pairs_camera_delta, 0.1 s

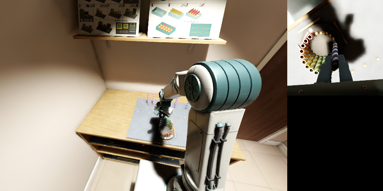R 130 163 695, 0 75 67, -81 -39 44, 12. Base. Camera 1549, 0 -75 -66

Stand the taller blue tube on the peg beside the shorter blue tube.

position x=+1 y=+3 z=+3 rotation rx=-0.1 ry=+0.0 rz=+0.0 grip=-2 | base forward=+0 left=+0 turn_left=+0.0
